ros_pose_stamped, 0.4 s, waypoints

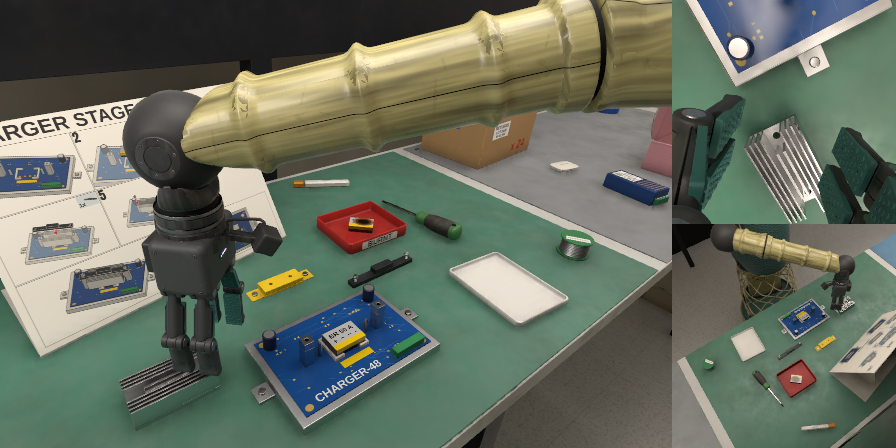R 720 152 80, 0 0 -100, -87 50 0, 66. Base. Camera 341 163 440, 79 -34 -51, -38 -92 3
pose: {position: {x: 0.7201, y: 0.1525, z: 0.0802}, orientation: {x: -0.501, y: 0.865, z: 0.002, w: 0.000}}
gripper: {position: 0.0663}
base: {forward: 0.0000, left: 0.0000, turn_left: 0.000}

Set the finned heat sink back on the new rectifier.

pose: {position: {x: 0.7220, y: 0.1979, z: 0.0769}, orientation: {x: -0.751, y: 0.660, z: 0.001, w: 0.005}}
